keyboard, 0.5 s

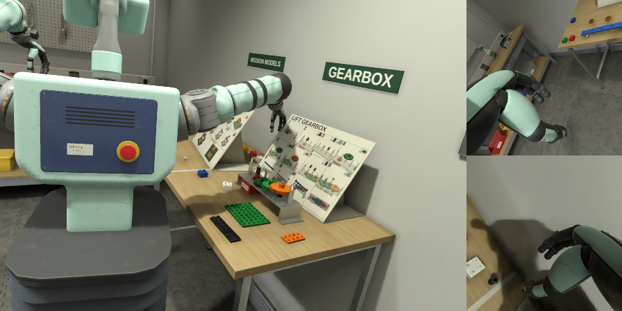R 237 293 1389, 0 100 -1, 73 1 68, 46, tips 13 10 104, 20 69 105, 5 68 105. L -653 144 1107, 0 100 1, -7 1 -100, 46, tips 13 -10 105, 20 -68 105, 6 -69 105. Base. Camera 466, 4 30 95, 99 -13 0

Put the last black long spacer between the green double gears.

R> d2 f73 w3 q1
